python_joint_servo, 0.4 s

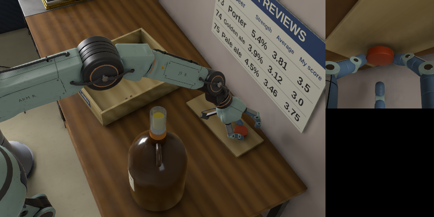R joints 14 68 49 -29 28 -11, 745 -260 42, 44 -37 -82, 87 39 29, 55, tips 0 -33 147, 29 16 147, -35 20 146. Torso joints 284. Base. Camera 74 -729 1042, 38 53 -76, 83 -56 2
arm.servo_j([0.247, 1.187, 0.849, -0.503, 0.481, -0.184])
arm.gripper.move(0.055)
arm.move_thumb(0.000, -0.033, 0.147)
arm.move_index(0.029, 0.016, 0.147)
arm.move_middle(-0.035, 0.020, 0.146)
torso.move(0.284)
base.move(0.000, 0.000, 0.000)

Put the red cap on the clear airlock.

arm.servo_j([0.268, 0.963, 1.082, -0.455, 0.458, -0.262])
arm.gripper.move(0.040)
arm.move_thumb(0.000, -0.028, 0.146)
arm.move_index(0.024, 0.009, 0.144)
arm.move_middle(-0.036, 0.020, 0.147)
